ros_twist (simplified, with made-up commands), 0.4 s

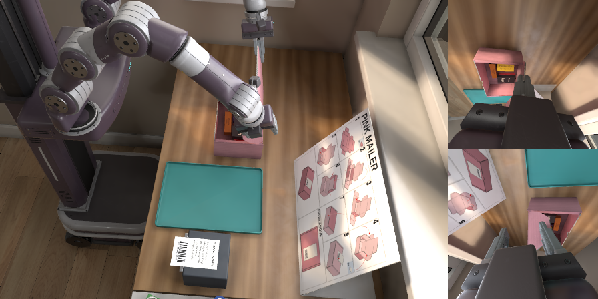R 571 -196 922, 29 36 -89, -95 0 -31, 66. L 570 107 923, 19 -31 -93, 98 0 20, 2. Base. Camera 472 -904 1766, 0 60 -80, 100 5 4

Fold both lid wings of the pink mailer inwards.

right_twist: {linear: {x: -0.024, y: 0.092, z: -0.023}, angular: {x: 0.20, y: 0.20, z: 0.04}}
right_gripper: {position: 0.069}
left_twist: {linear: {x: 0.000, y: 0.000, z: 0.000}, angular: {x: 0.00, y: 0.00, z: 0.00}}
left_gripper: {position: 0.000}
cmd_vel: {linear: {x: 0.000, y: 0.000}, angular: {z: 0.000}}
